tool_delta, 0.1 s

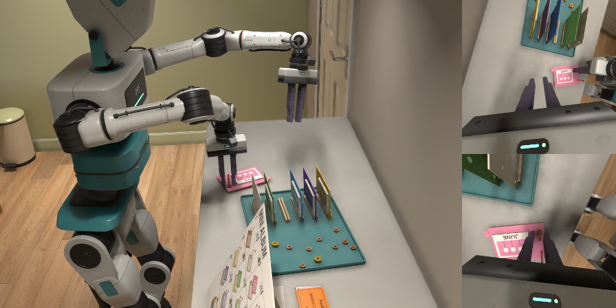R -60 916 1451, 0 100 0, -99 0 -15, 24. L 172 742 1560, -12 94 -31, -88 -25 -40, 22. Base. Camera 1761, -3 49 87, 100 6 0

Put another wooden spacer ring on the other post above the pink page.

R500500489 L500500500500500500500 B500500500
